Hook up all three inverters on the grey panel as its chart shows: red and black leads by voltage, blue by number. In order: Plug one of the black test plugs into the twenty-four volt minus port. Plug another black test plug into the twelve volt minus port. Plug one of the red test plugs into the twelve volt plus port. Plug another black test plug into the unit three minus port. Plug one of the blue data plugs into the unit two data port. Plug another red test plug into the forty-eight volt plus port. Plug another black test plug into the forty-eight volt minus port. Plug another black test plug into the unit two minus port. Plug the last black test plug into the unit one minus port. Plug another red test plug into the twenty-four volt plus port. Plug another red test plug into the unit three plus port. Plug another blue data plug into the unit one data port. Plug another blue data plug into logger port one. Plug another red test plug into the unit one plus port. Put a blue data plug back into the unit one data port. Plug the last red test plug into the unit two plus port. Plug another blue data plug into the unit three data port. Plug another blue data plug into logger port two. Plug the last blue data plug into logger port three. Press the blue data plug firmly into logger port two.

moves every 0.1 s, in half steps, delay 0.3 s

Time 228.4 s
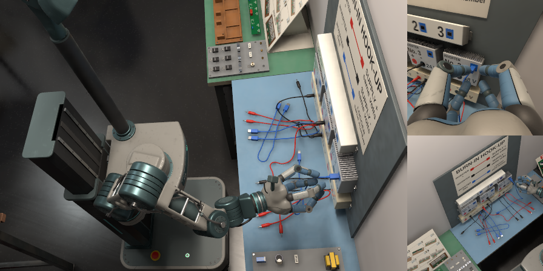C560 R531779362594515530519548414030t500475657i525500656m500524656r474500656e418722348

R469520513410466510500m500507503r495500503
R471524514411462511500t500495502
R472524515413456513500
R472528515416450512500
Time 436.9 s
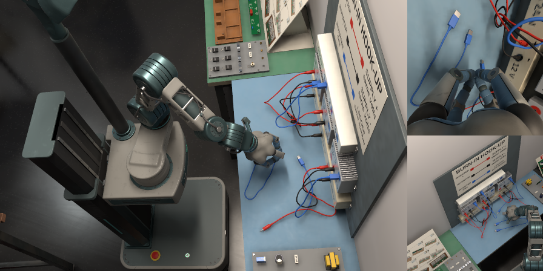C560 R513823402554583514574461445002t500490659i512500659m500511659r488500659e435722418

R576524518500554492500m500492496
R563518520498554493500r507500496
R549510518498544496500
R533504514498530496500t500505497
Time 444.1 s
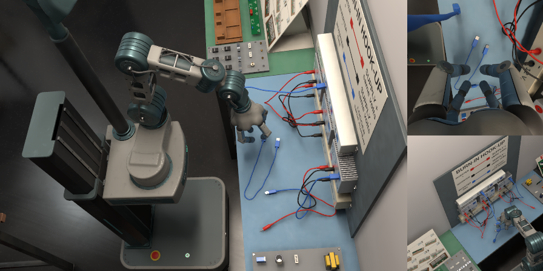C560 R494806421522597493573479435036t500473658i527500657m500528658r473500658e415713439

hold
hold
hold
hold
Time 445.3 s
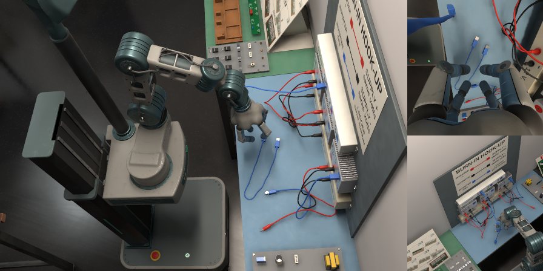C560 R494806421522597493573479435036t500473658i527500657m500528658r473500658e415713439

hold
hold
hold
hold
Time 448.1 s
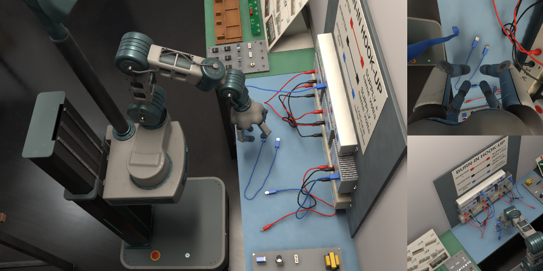C560 R494806423521597492573479435036t500473658i527500657m500528658r473500658e416713439

R496524507489502503500
R499524486483504504500
R503524467477504501500
R506520454473502500500
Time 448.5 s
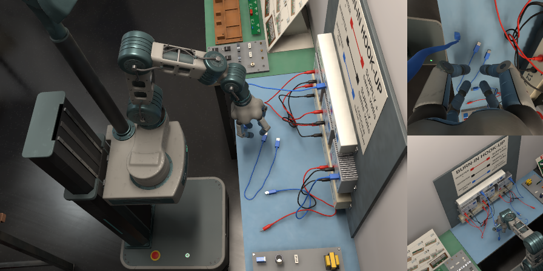C560 R494810427519597487573477435036t500473658i527500657m500528658r473500658e417714441

R506516449472500501500
R506514446470500500500e526516510
R507514444469500499500e527520511
R506512449466500499500
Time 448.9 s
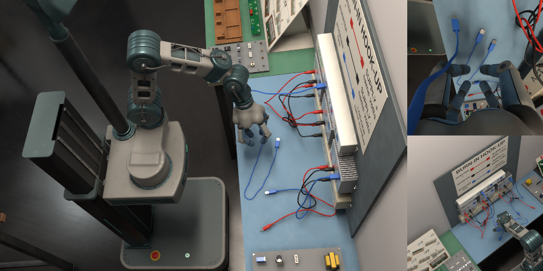C560 R494814418517594470572467439036t500473658i527500657m500528658r473500658e423716442

R509510451462500500500
R509508457456500501500
R508506461450502498500
R510504466448502498500
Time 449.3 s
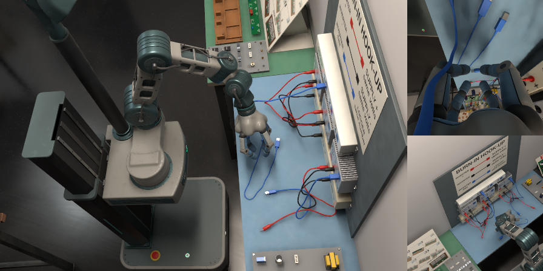C560 R496817406517584449572454448036t500473658i527500657m500528658r473500658e430720445

R509504470445500498500
R509500476445500498500
R508494483445500498500
R506488487450500498500
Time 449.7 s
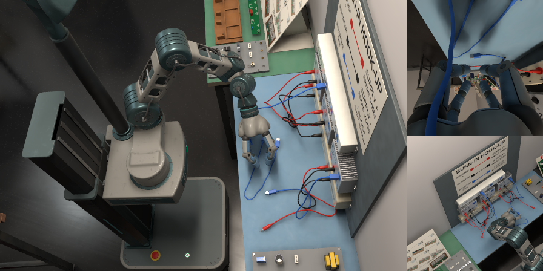C560 R498817398516561422571438467036t500473658i527500657m500528658r473500658e443729453

R504486484456500498500
R499482472464500497500
R498478460473500500500
R492472452483500501500
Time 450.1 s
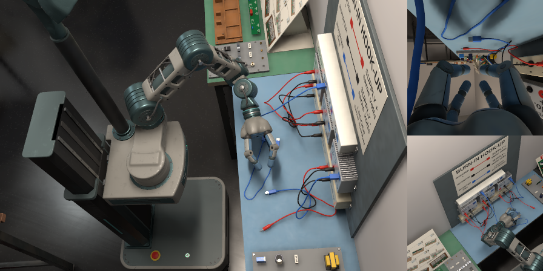C560 R499814394517530406571430490036t500473658i527500657m500528658r473500658e455744462

R489468447
R486462447501500499500e477462460
R484458450507500498500e463448458
R484462461508500500500e469448466
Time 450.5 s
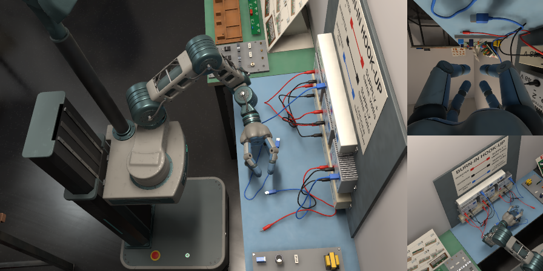C560 R498809387516518403571429499036t500473658i527500657m500528658r473500658e459747461

R489474474507500501500e478460477
R495488487504500501500
hold
hold
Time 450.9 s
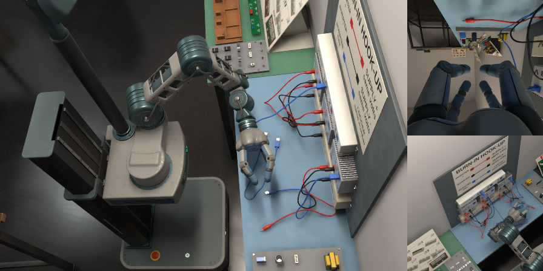C560 R495801377517523404571429495036t500473658i527500657m500528658r473500658e452736452

hold
hold
hold
hold
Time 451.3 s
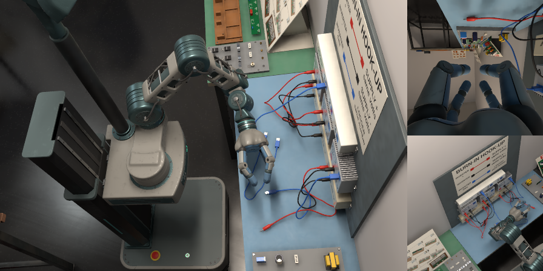C560 R495800376517524404571429495036t500473658i527500657m500528658r473500658e452735451

hold
hold
hold
R494492497
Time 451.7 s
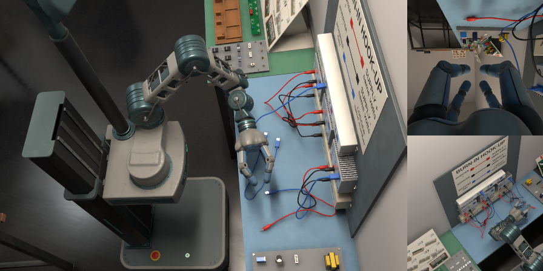C560 R495800376517524404571429495036t500473658i527500657m500528658r473500658e452735451

R487484496
R477474493
R470464489
R464460486
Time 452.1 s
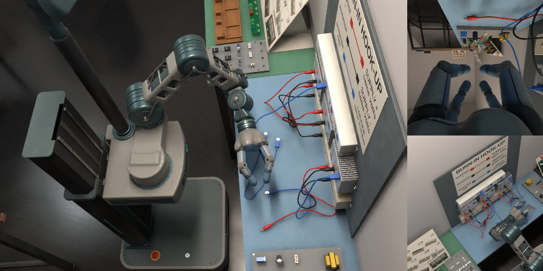C560 R493799376517524404571429495036t500473658i527500657m500528658r473500658e450734451

R464460489
R473468491
R481480494
R490490496
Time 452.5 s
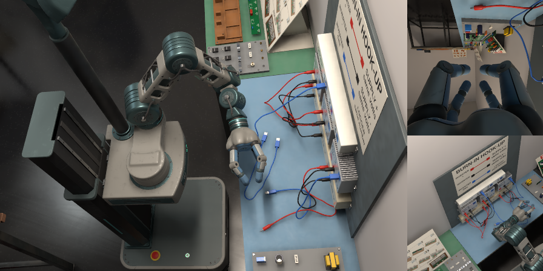C560 R487791374517524404571429495036t500473658i527500657m500528658r473500658e442727449

hold
hold
hold
R498508511507500501500
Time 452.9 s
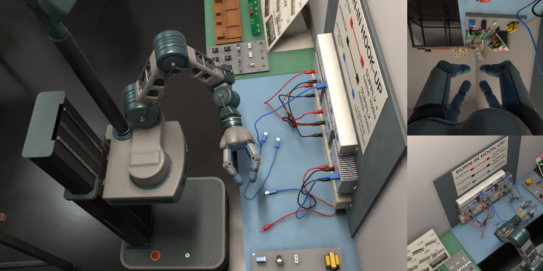C560 R484788373517524404571429495036t500473658i527500657m500528658r473500658e438725448

R494518524516500504500
R486534545527502506500
R482548562539504508500
R475560580549504512500
R473568595557504514500
